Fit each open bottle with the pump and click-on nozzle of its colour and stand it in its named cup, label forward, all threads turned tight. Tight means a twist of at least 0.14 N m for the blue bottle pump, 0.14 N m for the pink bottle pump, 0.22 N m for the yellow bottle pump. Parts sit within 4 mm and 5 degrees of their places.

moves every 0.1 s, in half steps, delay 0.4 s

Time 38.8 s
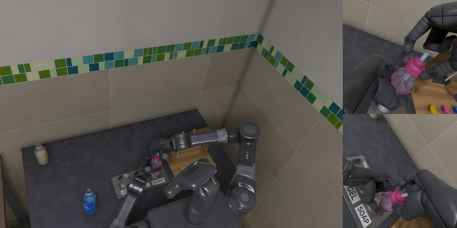C546 R524807468500600499422501563025t515527624i523568625m506568624r490542556l478541551e622744464 L524825469574544551557500418047t516485624i524425625m507422625r490457556l478458551e478828353

R500500500500612497500e394496495 Le499500499
R501500499499608499500t511538482r500501500e398470485
R501498499500578497500e426460485
Rt516538483m499480492
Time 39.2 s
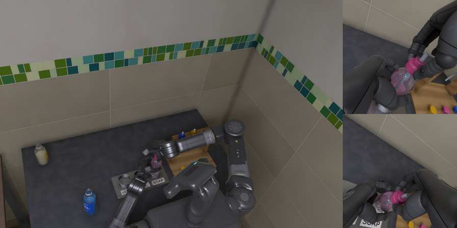C546 R523807468499600500493500600025t510527623i524566625m506569625r490542556l478541551e600744466 L524825469574544551557500418047t516485624i525425625m507422625r490457556l478458551e478828353

R504498498499510499500
Rt521539482i497484494m498479491
hold
Rt513523493i498491497m499488496 Lt503468492i497516496m498516495
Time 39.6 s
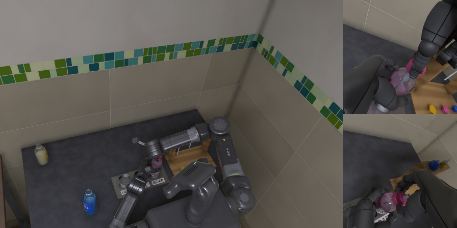C546 R523807468500600500542500591024t504528622i524564624m507570625r490543556l478541551e587740464 L525824469574543551557500418047t515485624i525425625m508422625r490457556l478458551e477828353

Rt499502499i500499500m501499500 Lt504470493i497515497
R501500499t497500499i500501500m501501500 Lt504471493m498515495
Rt498499500i500502500m500501500 Lt503471494m499514496
Rt500499500i500503500m500502500 Lt503471494i498514498
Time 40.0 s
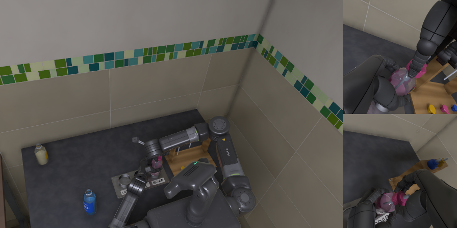C546 R524807468500600500543500591024t507528623i524563624m506570625r490543556l478541551e586739464 L525824469574543551556500417047t514485624i525425625m508422625r490457556l478458551e477828354

Rt500499500i500503500m500503500 Lt502472494m499513497
Rt504493500i499507500m500506500r500499502l500499502 Li499513497m499512497
Rt508494501i499509500m500504500r500500504l501498505
Rt509496501i499506500m500501500r500499504l500499504
